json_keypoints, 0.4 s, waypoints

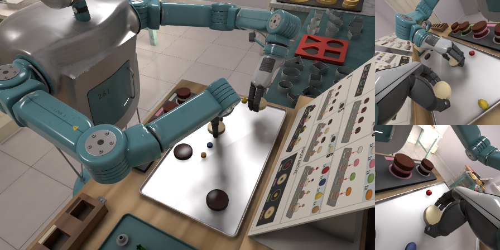R 509 59 819, 0 0 -100, -34 94 0, 54, tips 15 12 125, 21 82 126, 4 81 125. L 598 159 872, 0 0 -100, 0 100 0, 50, tips 16 -14 125, 21 -79 126, 4 -78 125. Base. Camera 740 -489 1403, -37 61 -70, 88 47 -6
{"right": {"points": [508.7, 58.7, 938.7, 521.2, 23.8, 818.7, 495.8, 93.9, 818.8], "thumb": [15.0, 11.9, 124.8], "index": [21.5, 81.9, 125.8], "middle": [3.8, 80.8, 125.4]}, "left": {"points": [598.0, 158.9, 991.7, 597.9, 194.2, 871.9, 597.7, 124.4, 871.6], "thumb": [15.8, -13.7, 124.5], "index": [21.4, -78.5, 125.5], "middle": [4.1, -78.4, 125.4]}, "base": [0.0, 0.0, 0.000]}

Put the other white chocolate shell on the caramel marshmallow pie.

{"right": {"points": [508.6, 59.5, 943.6, 517.9, 33.0, 823.7, 498.7, 85.1, 823.5], "thumb": [15.3, 20.1, 123.5], "index": [21.0, 76.3, 124.8], "middle": [3.8, 77.3, 124.4]}, "left": {"points": [597.6, 159.7, 992.3, 597.8, 186.8, 872.2, 597.5, 131.8, 872.4], "thumb": [15.3, -19.7, 124.3], "index": [21.2, -75.2, 125.3], "middle": [4.3, -75.2, 125.3]}, "base": [0.2, -0.1, 0.000]}
